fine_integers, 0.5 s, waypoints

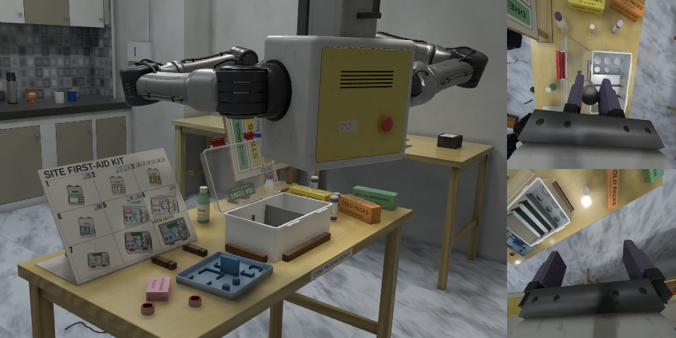R 333 -388 438, 0 0 -100, 0 -100 0, 94. L 454 -103 390, 11 -49 -86, -98 -21 -1, 26. Base. Camera -896 827 588, 81 -54 -23, -55 -83 3
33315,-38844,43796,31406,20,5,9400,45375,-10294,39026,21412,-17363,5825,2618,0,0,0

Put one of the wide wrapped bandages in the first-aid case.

33298,-38887,43792,31406,16,6,9400,38338,-17108,33327,21901,-16843,5885,15,8,2,-2
